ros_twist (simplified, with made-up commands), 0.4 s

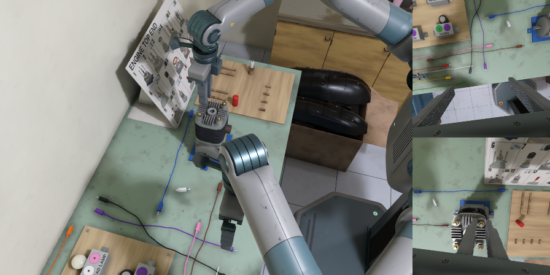R 688 -2 1044, 0 0 -100, -10 -99 0, 20. L 505 376 1100, 0 0 -100, 1 -100 0, 128. Base. Camera 466 737 1924, 16 -55 -82, -96 -29 0

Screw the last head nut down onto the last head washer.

right_twist: {linear: {x: -0.001, y: 0.001, z: 0.000}, angular: {x: 0.01, y: -0.01, z: 2.19}}
right_gripper: {position: 0.020}
left_twist: {linear: {x: 0.000, y: 0.000, z: 0.000}, angular: {x: 0.00, y: 0.00, z: 0.00}}
left_gripper: {position: 0.128}
cmd_vel: {linear: {x: 0.000, y: 0.000}, angular: {z: 0.000}}
